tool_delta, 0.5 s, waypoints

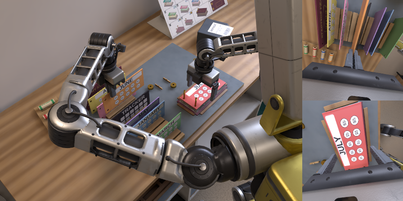R 156 896 789, 0 100 0, 72 0 -70, 103. L -168 761 671, 0 100 -1, 72 0 -70, 3. Base. Camera 956, -3 77 64, 100 5 0

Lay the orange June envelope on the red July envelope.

R465548391542501469500 L531527478478513489497 B500500500
